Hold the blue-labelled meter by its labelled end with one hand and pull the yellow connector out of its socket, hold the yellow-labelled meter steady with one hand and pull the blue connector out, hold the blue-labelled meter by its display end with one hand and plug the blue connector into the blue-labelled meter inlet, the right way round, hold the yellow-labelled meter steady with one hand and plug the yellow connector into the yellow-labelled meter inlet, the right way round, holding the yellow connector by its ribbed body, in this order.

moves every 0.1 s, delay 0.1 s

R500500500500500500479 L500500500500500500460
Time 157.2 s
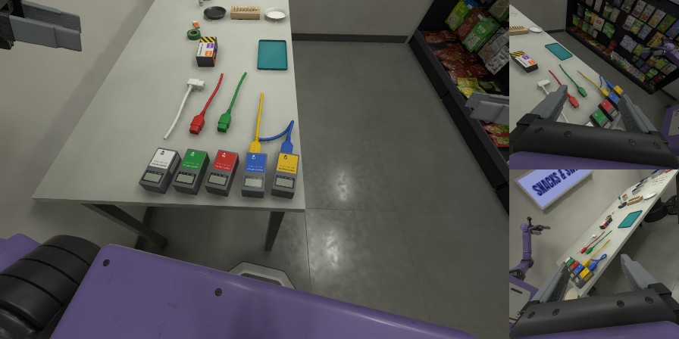C560 R601568327420523555560540570094e633570214 L424548347581546537548484414094e370576264

R494501500499501499500 L504502500498499501460
R486503501497503497500 L510506500496497503460
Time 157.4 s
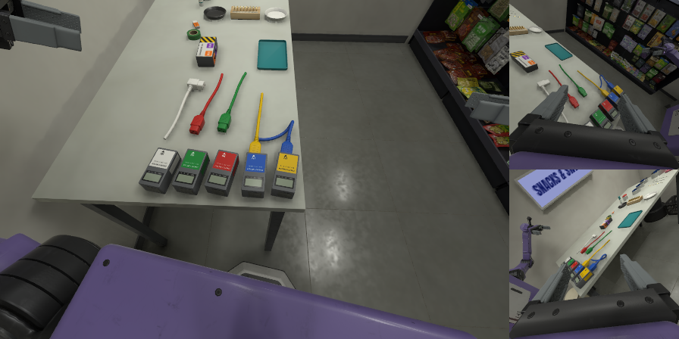C560 R601568327420523556560540570076e633570214 L424548347581546537548484414076e370576264

R472506502494506493500 L520512500492495507489
R459510502491510490500 L530518500488492510500
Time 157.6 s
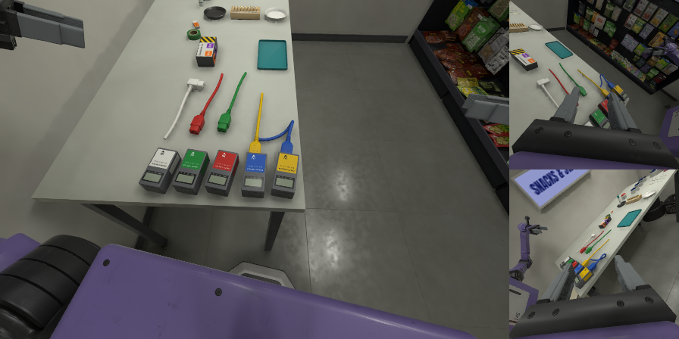C560 R599569327421525556562540568073e633570214 L426549348579548537550482415050e370576264

R448513502490512488500 L536523500485491512500
R444515501490513487500 L540526500484490513500
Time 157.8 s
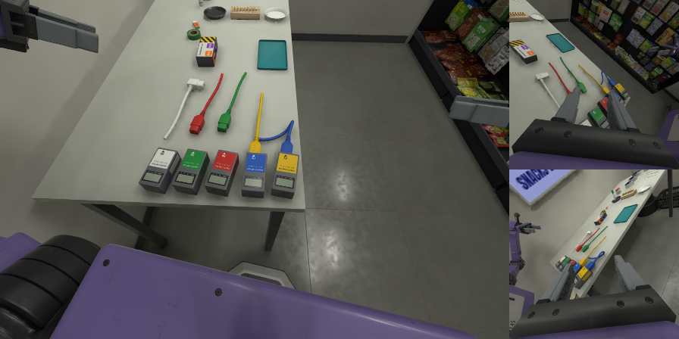C560 R592571327426533559567539562073e633571213 L430552348575555536555480419050e370575265

R442516500490513487500 L540528501484489513500
R442517498491513487500 L541529502484489514500
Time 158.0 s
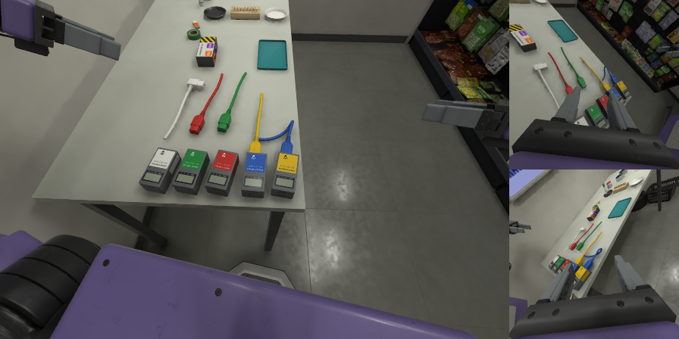C560 R583573327433542562575538555073e633571213 L437556348569564535561477424050e370572267

R443518496492513488500 L541531503484489514500
R443519494493513488500 L541532503484489514500
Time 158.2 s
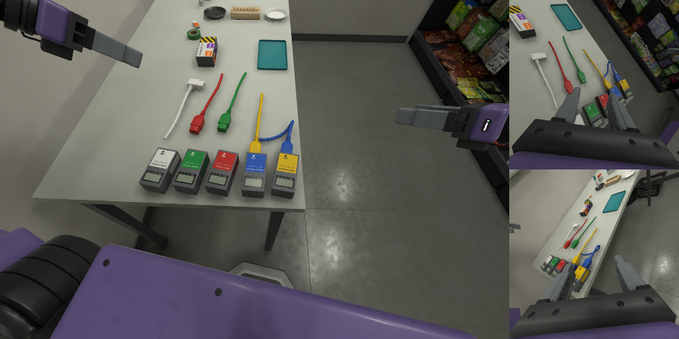C560 R573576327441550564581534548073e634568215 L444561348561572533567475430050e371568270

R444520493494513489500 L541533504484489513500
R445521492494512489500 L541534505484489513500
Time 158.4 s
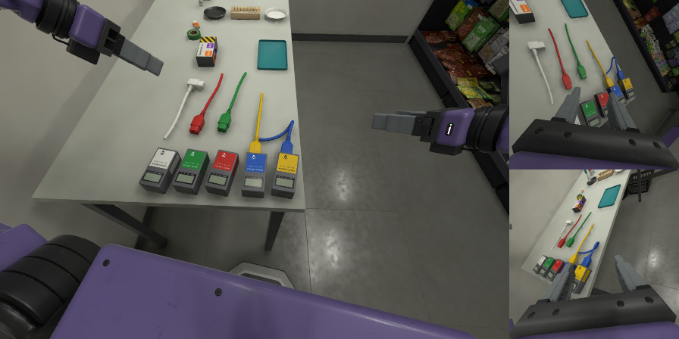C560 R564579326450556566586530540073e634565218 L450566349553579529573474437050e373562274

R445523491495512490500 L541535505484489513500
R446524491496512490500 L541536506484489513500
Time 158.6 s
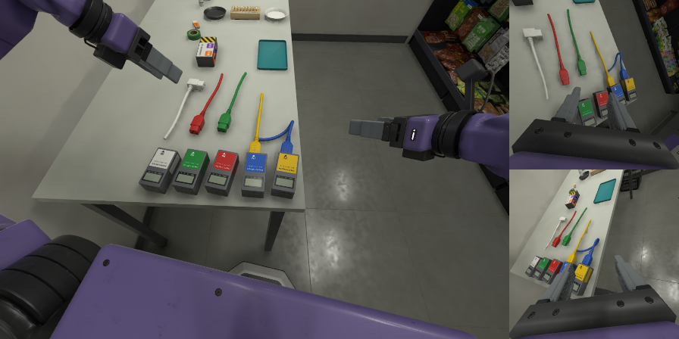C560 R555583325458561567591526533073e633558223 L457571350546585525579474444050e376557279

R446525491497512491500 L541537505484490513500
R446526492497512491500 L541538505484490513500
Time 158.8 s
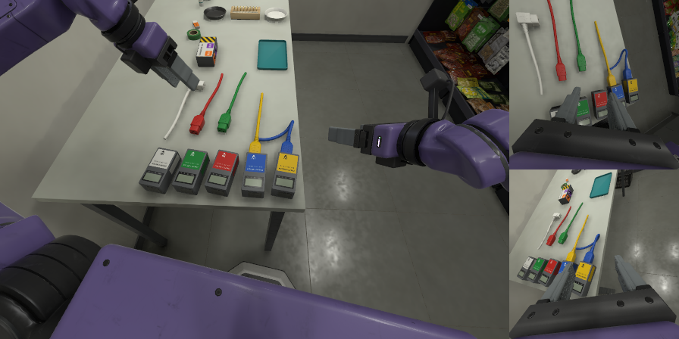C560 R546587324466565568594521527073e631549231 L464577350538591519584475451050e380551285

R446527494498512492500 L541540503484490513500
R446528497498512492500 L541541502484489513500
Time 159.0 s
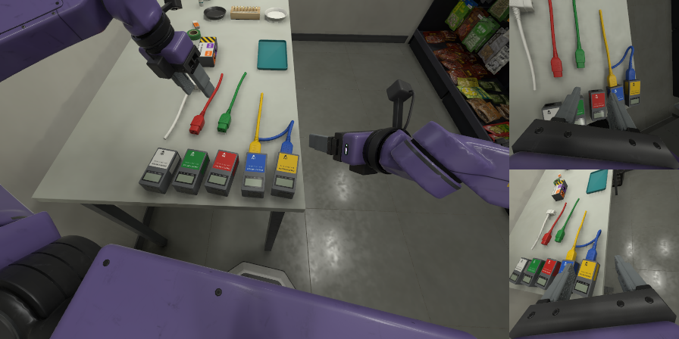C560 R538591322474568569597516520073e625539241 L470583351530595512588478458050e387545292

R447528501499512492500 L540542499484489513500
R447529504499511493500 L540542497484489513500
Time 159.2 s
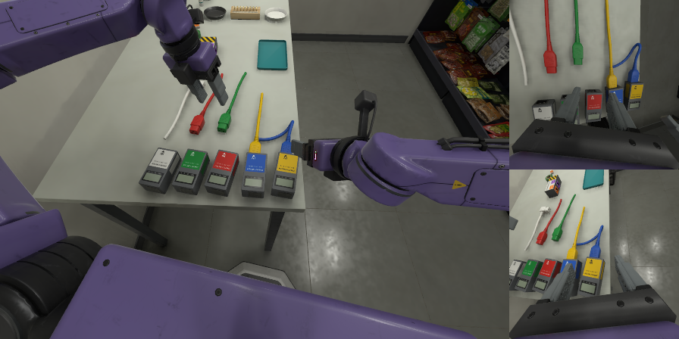C560 R529595322482570570598512513073e616531252 L477590352522597505592481466050e394542298

R449530509500511494500 L540543492484489513500
R450531513501511494500 L540545488484489513500
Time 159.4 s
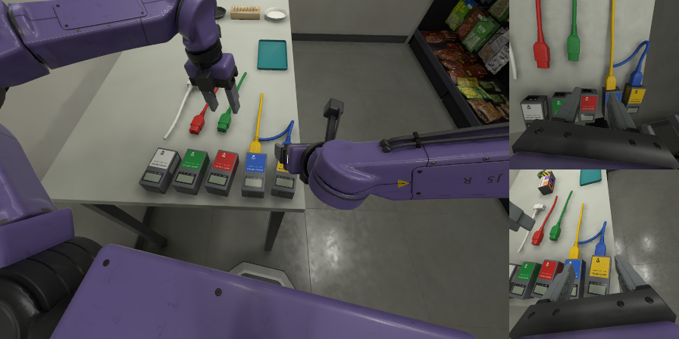C560 R521600323490571570599508506073e603525263 L483597351514599497595485473050e403540304

R454530518501510495500 L538543484485490512500
R460527521501509495500 L534540480486491511500
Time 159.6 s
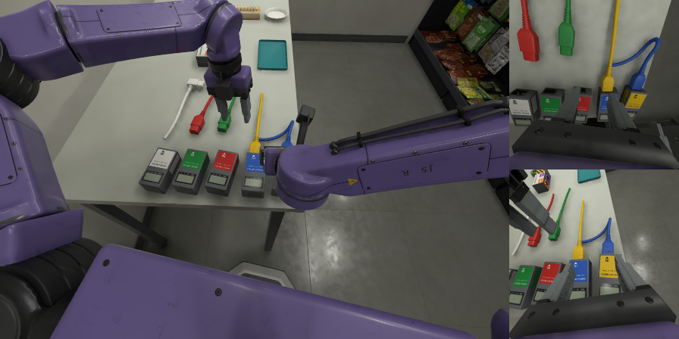C560 R513605325497571571600504500073e590524272 L489604349507599489598491480050e413540310

R468522521501507497500 L528533480488492509500
R475517518501506497500 L522526482491494507500
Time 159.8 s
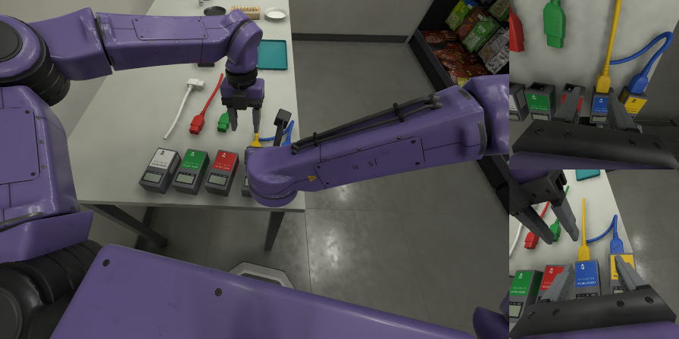C560 R506610328502570571600502495073e578525279 L495611346502598481599495486050e421541314

R484512513 L515518488494496504500
L509510493497498502500
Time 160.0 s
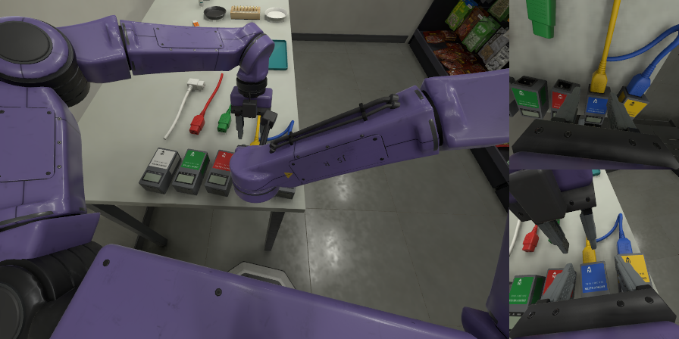C560 R502612331506570571600500492073e570528282 L498615343498597476599499489050e427543316

hold
hold
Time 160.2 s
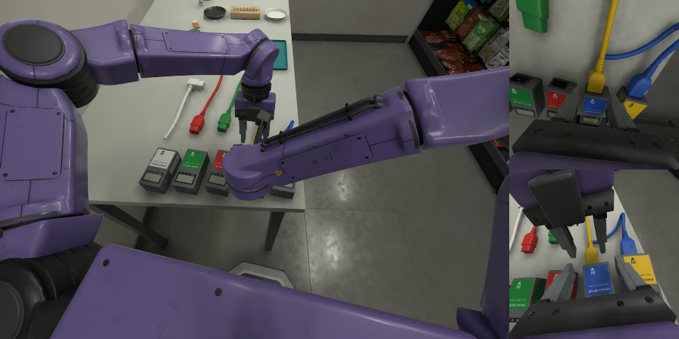C560 R501614332507570571600500491073e567529283 L500617342498597474600500490050e429544317

hold
hold
R500509504 L500509500
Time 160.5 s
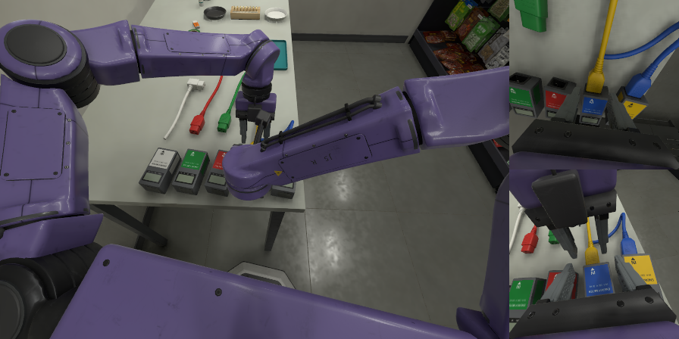C560 R501613333507570571600500491073e567529284 L500617342498597474600500490050e429545317

R500519508 L501518501
R501529509500501500500 L501528501
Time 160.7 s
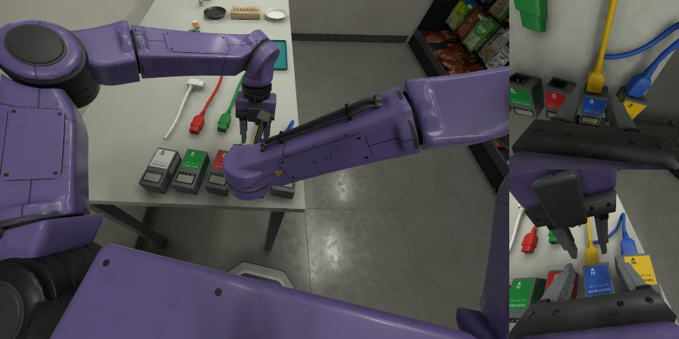C560 R501614333507570571600500491073e567529284 L500617342498597474600500490050e429545317

R501532508 L501531501
R501528505 L500528500
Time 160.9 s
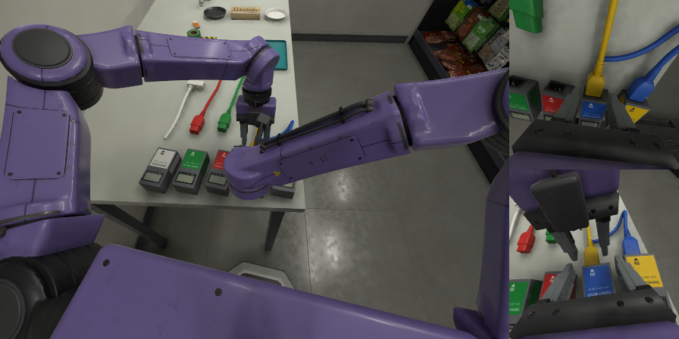C560 R501618335507570571600500491073e566532286 L500621342498597474600500490050e430547318

R500521502 L500521500
R500512500 L500512500
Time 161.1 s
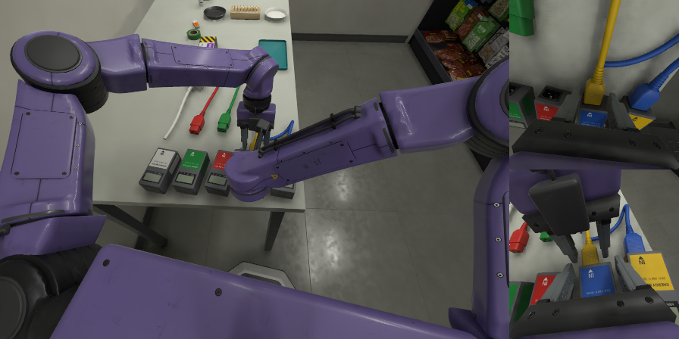C560 R501623336507570571599500490073e564535287 L500626342498597474600500490050e430549319

hold
hold
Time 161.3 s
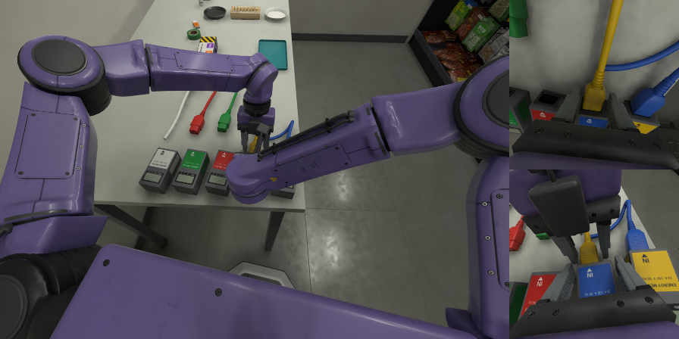C560 R501626336507570571599500490073e563536288 L500629342498597474600500490050e431550319

R500501500500500500460 L500500500500500500460
R500500500500500500460 L500499499500500500460
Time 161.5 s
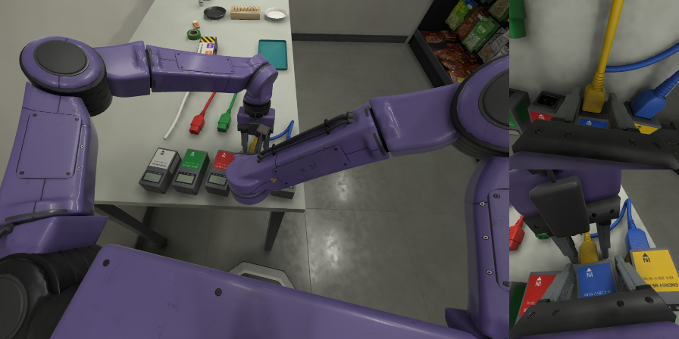C560 R501626336507570571599500490073e563536288 L500629342498597474600500490050e431551319

R500500500500499500460 L500499499500500500465
R499500500500499500490
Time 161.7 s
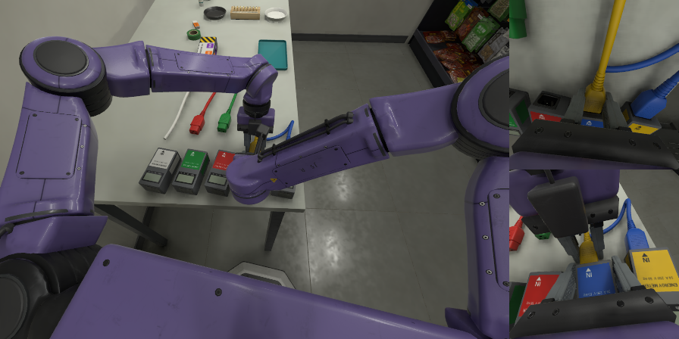C560 R501626336507570571599500490063e563537288 L500629343498597474600500490033e431551320

R499500500500499500490 L501499500
R499500499500500500490 L501499502501500500500
R499500497 L502499506502501500500
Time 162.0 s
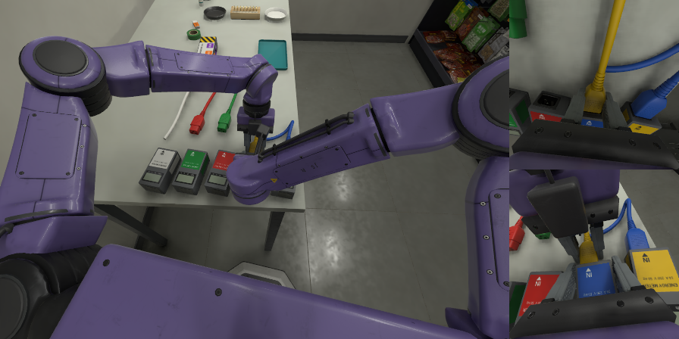C560 R501626336507570571600500490063e563536288 L500629342498597474600500490033e431551319

R499500495 L502498508503501500500
R499500493 L502498511504501499500
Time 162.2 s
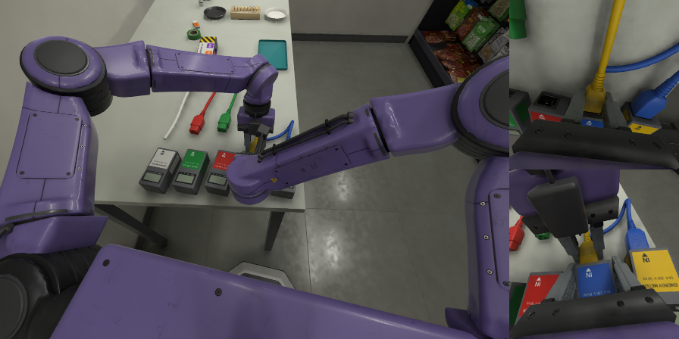C560 R502626336507569572599500490063e563537288 L500629343497597474599500490033e431551319

R498501493 L502498515
L502498518
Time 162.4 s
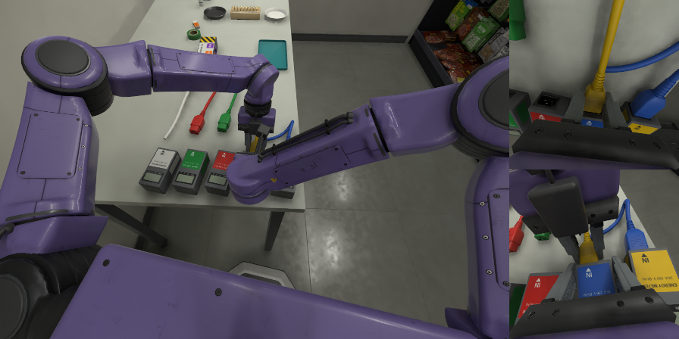C560 R502626336508569572599500489063e563537288 L501629343497597475599500489033e431551320

R497501494 L502499522
R498501495 L502499525503499500500
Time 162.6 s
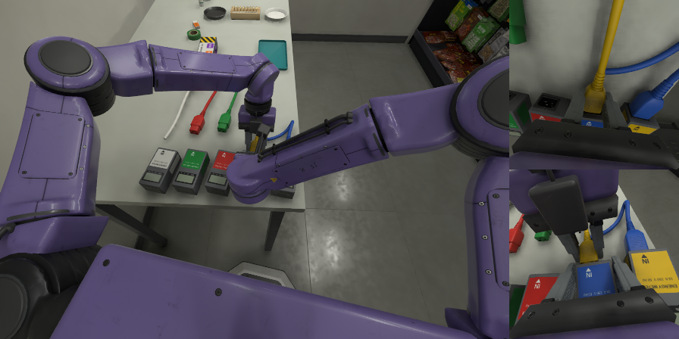C560 R502626337508569572599500489063e563537289 L501629344497597474599500489033e432551320

R498501495 L501499524501499500500
R499500499 L501500514498499500500
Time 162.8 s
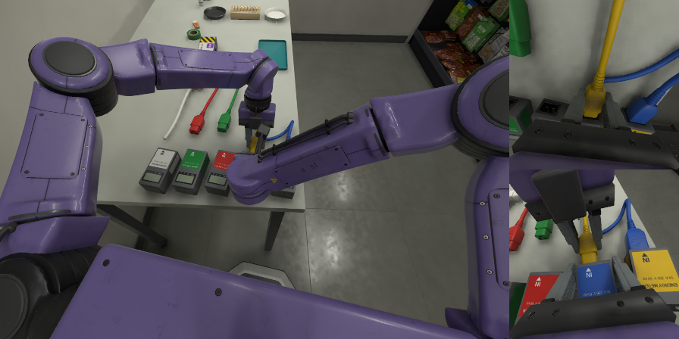C560 R501626335507570572600500490063e563537288 L501629349498597477599500489033e433551320

R500500502 L501501507
hold
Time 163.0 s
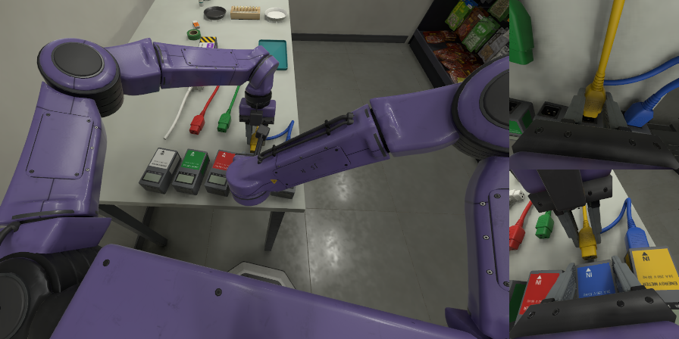C560 R501626335507570572600500490063e563536288 L501629351498597475599500490033e435552320

L500500502499500500500
hold
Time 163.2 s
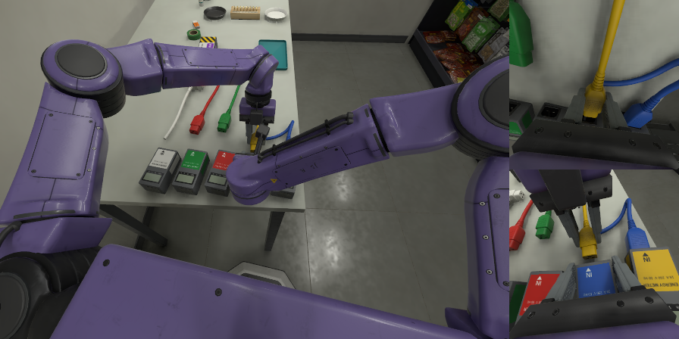C560 R501626336507570572600500490063e563537288 L501629351498597475599500490033e436552320

L500499500
hold
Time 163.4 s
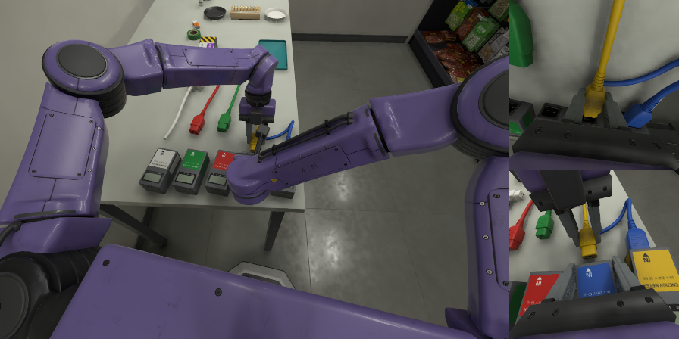C560 R501626336507570572600500490063e563537288 L501629352498597474599500490033e436552320

R500500500500500500510 L499494500
R500500500500500500508 L496483500
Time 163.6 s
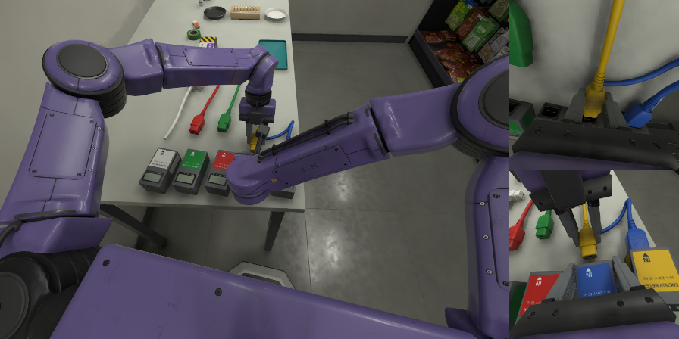C560 R501626336507570572600500490063e563537288 L501629351498597474599500490033e436552320

L487473501
R500500500 L472467500500501500500
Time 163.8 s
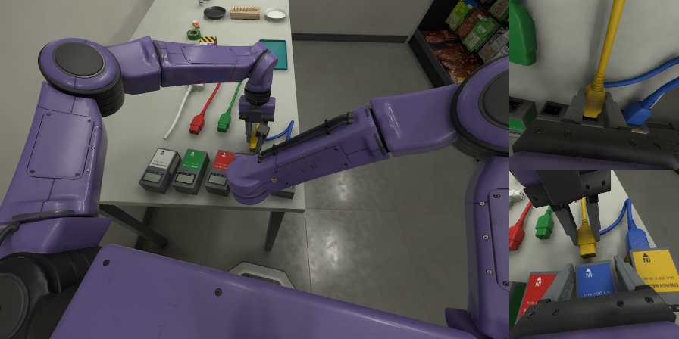C560 R501626336507570572600500490071e563537288 L500627351498597474599500490033e435552320

R500493499 L457471501
R500482498 L444481501500502500500
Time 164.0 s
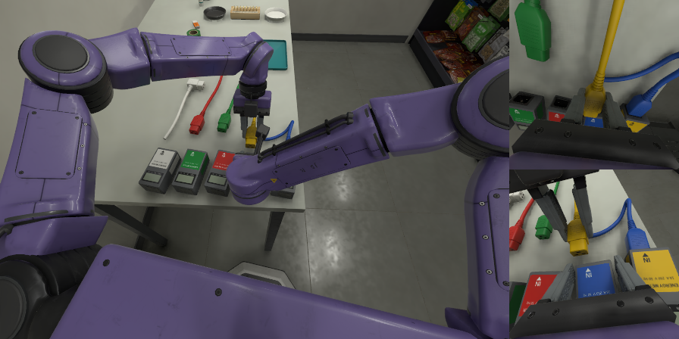C560 R501626336507570572600500490071e563537288 L496621352498597474599499490033e432549319

R503469492 L437492501499502501500
R509461482499502500500 L434498501499503501500
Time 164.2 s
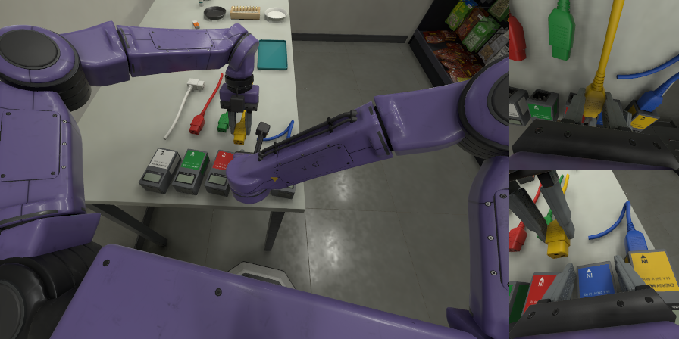C560 R501623336507570572600500490071e564536288 L487618352498597474599499489033e425546317

R518465470497503500491 L437506501
R527477458496505500500 L444516501500503501500
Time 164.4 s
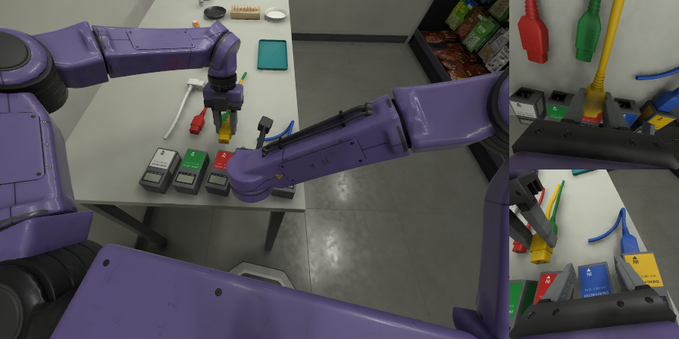C560 R503617333507570571599500489071e567532286 L477618352497596474599499487033e418545314

R532490452496506500500e524480482 L457527500
R534498451496507500500e522484484 L472533501
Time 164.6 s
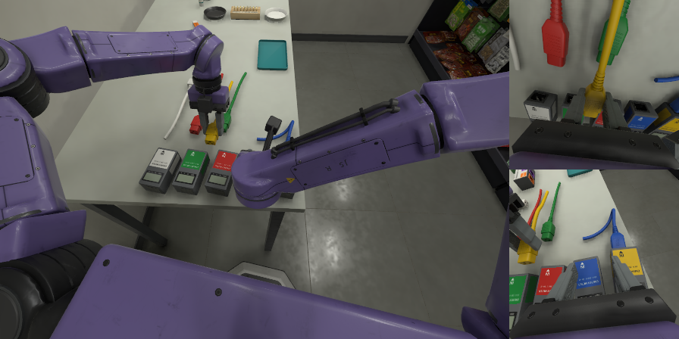C560 R507613326509572569599500487062e571528283 L468621352497596474599500486033e411546312

R531501456496506501500e519488485 L485532501
R527501463496505500500 L493525500
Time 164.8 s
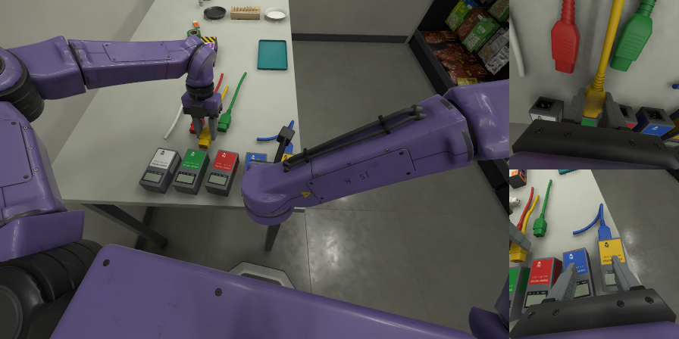C560 R512613318511573568599500484062e575525280 L463626352496596474599500485033e408548311

R519501474497504500500 L497516500
R511501485
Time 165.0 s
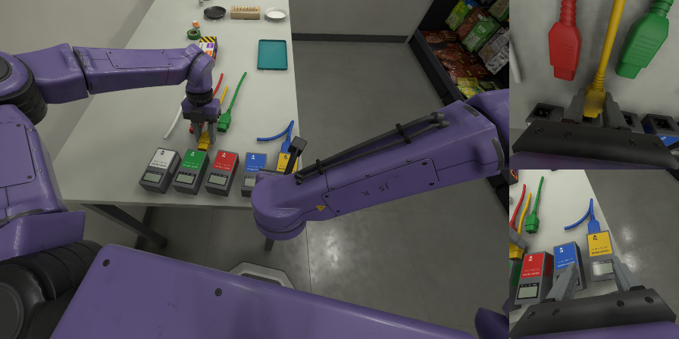C560 R517613312512574566598500481062e578524277 L462630352496596474599500485033e408550311

hold
L500501500
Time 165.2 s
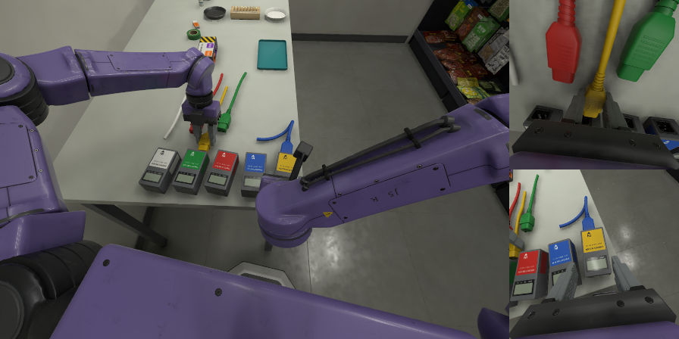C560 R518613310513575565598500480062e579523277 L462631353496596474599500485033e407550312

R501500499
hold
L500500500500500500517
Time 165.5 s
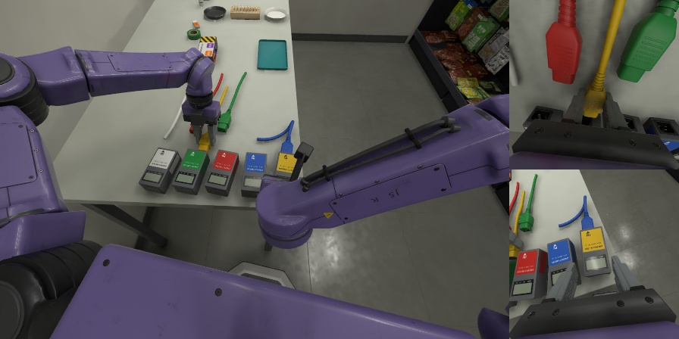C560 R519613310514575565598500479062e579523276 L462632352496596474599500485033e407551312

hold
hold
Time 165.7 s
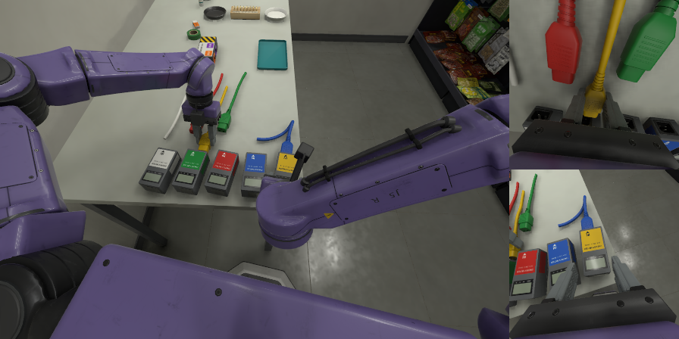C560 R519613310514575565598500479062e579523276 L462632352496596474599500485033e407551312

hold
R500501501 L500498500
R501510503 L500486500
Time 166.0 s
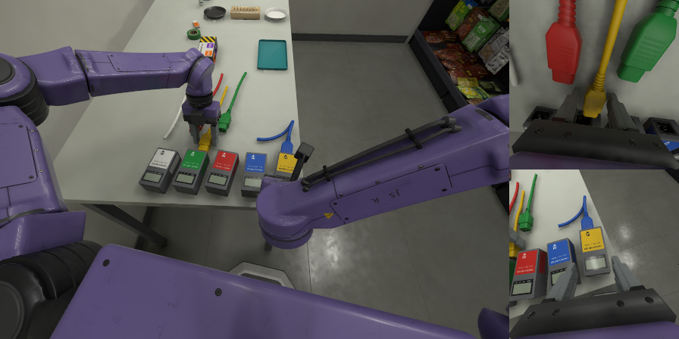C560 R519613310514575565598500479062e579523276 L462632352496596474599500485050e407551312

R501520505501500500500 L502472499
R502530506 L509459498502500499500
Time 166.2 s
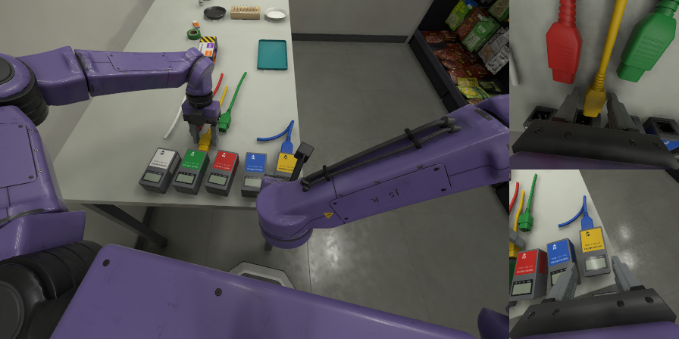C560 R519614310514575565598500479062e579523277 L462631353496596474599500485050e407550311

R501533505501499500500 L520455496505501499500
R501529504 L537465494509501498500
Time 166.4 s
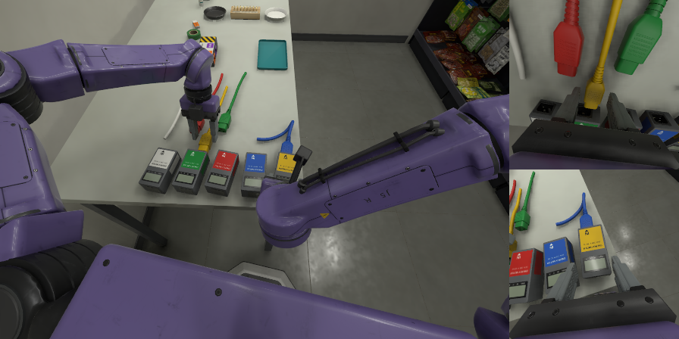C560 R519618311514575565598500479062e577525279 L463625352496597474599500485050e407548310

R501522502 L552480492512501498500
R501513501 L562493490515502497500
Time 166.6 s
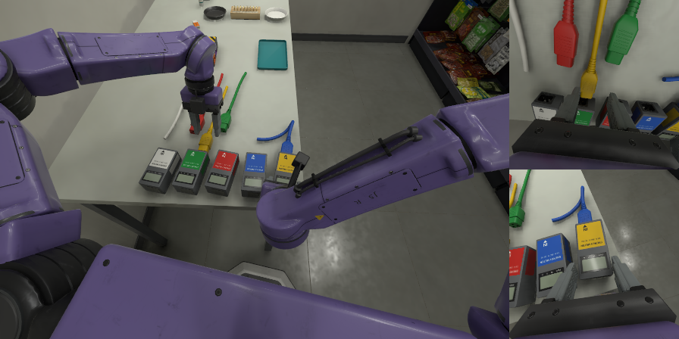C560 R519623312514574565598500480062e575528282 L467618352497598479599500485050e408544309

L566499490516502497500
L567500489517502497500
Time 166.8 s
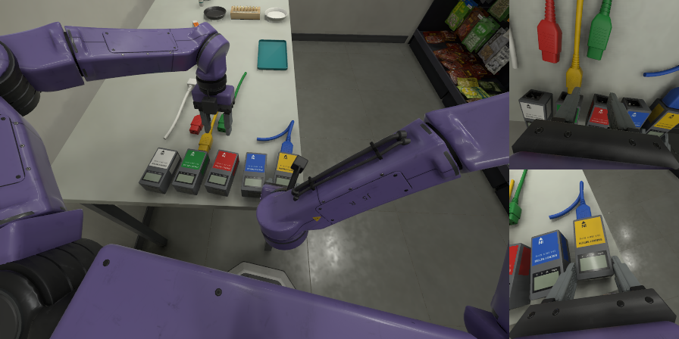C560 R519626312514574566598500480062e574529283 L476616350498599486599500484050e411543311

R500500500500500500460 L568500489517502496500
R501500500500500500460 L569500489517502496500
